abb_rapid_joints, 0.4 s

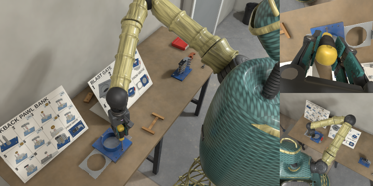R joints 115 36 58 129 -84 -64 144, 539 -68 1093, 0 0 -100, 84 55 0, 31. Torso joints 814. Base. Camera 377 542 2028, 8 -67 -74, -99 -12 0
MoveAbsJ [114.9,35.6,57.5,129.3,-84.3,-64.4,143.6], vmax, fine, tool0;
g_MoveTo 30.9;
Set_torso [814.0];
Set_base [0.0,0.0,0.0];

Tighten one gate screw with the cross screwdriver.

MoveAbsJ [113.9,36.7,59.2,129.4,-84.7,-65.5,103.9], vmax, fine, tool0;
g_MoveTo 9.9;
Set_base [0.2,0.0,0.0];
